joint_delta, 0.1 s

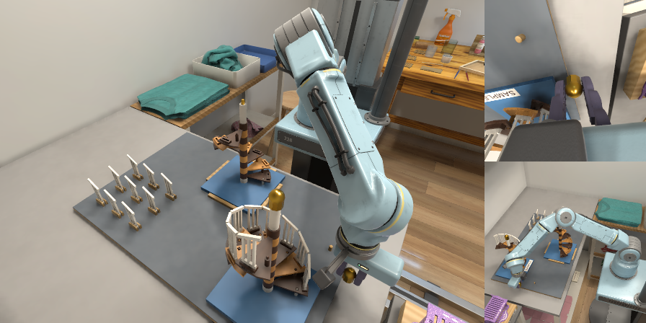R joints -6 58 40 79 -59 67 -142, 604 286 63, 1 0 -100, 3 100 0, 22. Torso joints 502. Base. Camera 939 286 566, -63 -45 -64, -57 82 -1

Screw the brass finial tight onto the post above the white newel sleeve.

R551425518589527487536478
